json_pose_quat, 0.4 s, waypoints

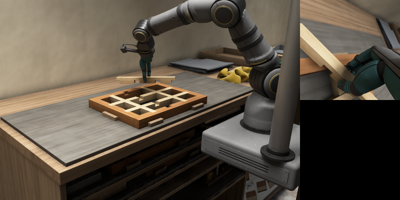R 515 107 91, -9 5 -100, 59 -80 -9, 15, tips 13 24 104, 18 51 105, 4 52 105. Base. Camera -354 953 415, 67 -67 -32, -70 -71 2
{"arm": {"position": [0.515, 0.107, 0.091], "rotation": [0.036, -0.949, -0.311, 0.035], "gripper": 0.015, "thumb": [0.013, 0.024, 0.104], "index": [0.018, 0.051, 0.105], "middle": [0.004, 0.052, 0.105]}, "base": [0.000, 0.000, 0.000]}

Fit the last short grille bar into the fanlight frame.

{"arm": {"position": [0.445, 0.177, 0.086], "rotation": [0.063, -0.996, -0.050, 0.043], "gripper": 0.000, "thumb": [0.014, 0.040, 0.100], "index": [0.017, 0.042, 0.102], "middle": [0.004, 0.045, 0.103]}}
